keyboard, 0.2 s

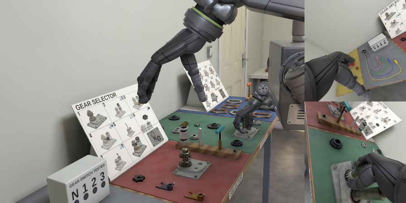R 404 481 1307, 1 100 1, -100 1 -8, 34, tips 13 16 104, 20 62 105, 5 63 105, -8 34 56, -18 32 50. L 31 118 500, 0 100 0, 97 0 -25, 81, tips 13 10 103, 18 -89 104, 3 -90 105, -11 -90 102, -24 -88 86. Base. Camera 514, -1 24 97, 100 6 0

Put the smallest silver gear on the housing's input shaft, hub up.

R> d1 r22 z11 thumb 0 -8 0 index -1 8 0 middle 0 7 0
